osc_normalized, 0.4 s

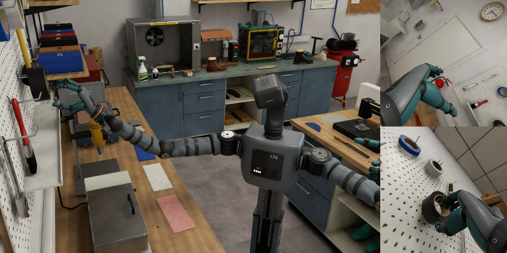R 493 -669 708, 59 -79 13, -10 9 99, 45, tips 15 17 124, 21 76 125, 4 77 125, -12 78 122, -28 79 109. L 425 299 681, 34 -94 7, -94 -33 6, 96, tips 15 12 123, 21 -106 124, 4 -106 125, -13 -107 122, -28 -104 102. Camera 1285 204 1103, -82 -38 -43, -42 91 0

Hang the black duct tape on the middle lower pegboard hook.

[-0.239, 0.240, -0.053, 0.003, -0.002, -0.008, -0.50, 0.000, -0.056, 0.000, -0.003, 0.058, 0.000, 0.000, 0.063, 0.000, 0.000, 0.062, 0.000, -0.004, 0.050, -0.005, 0.000, 0.000, 0.000, 0.000, 0.000, 0.000, -1.00, 0.000, 0.000, 0.000, 0.000, 0.000, 0.000, 0.000, 0.000, 0.000, 0.000, 0.000, 0.000, 0.000, 0.000, 0.000]
